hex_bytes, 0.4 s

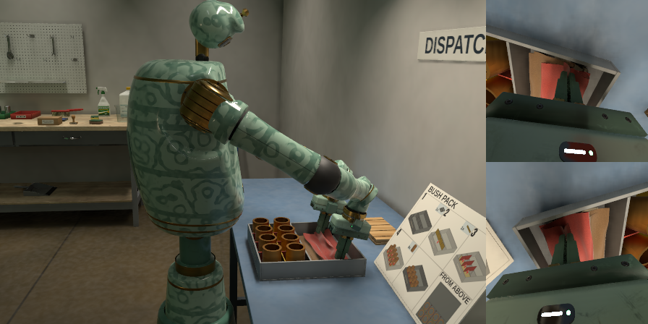R 301 589 1198, -24 97 -2, -96 -24 -11, 3. L 276 590 1397, -24 97 -3, 96 25 10, 3. Base. Camera 634, 0 24 97, 100 -1 0

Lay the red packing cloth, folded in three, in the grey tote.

8027FD803800800800D73801806806800800800D73800800800
